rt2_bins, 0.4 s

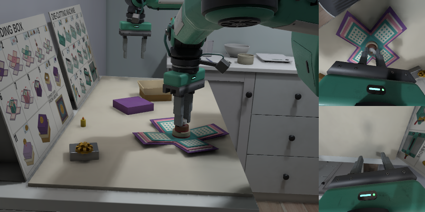R 662 -359 947, 2 0 -100, 93 36 2, 55. L 443 178 896, 0 -1 -100, 50 87 -1, 23. Camera 398 1105 1213, 10 -95 -30, -99 -12 4

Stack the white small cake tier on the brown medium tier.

0 128 128 128 128 128 128 127 128 128 128 129 127 128 174
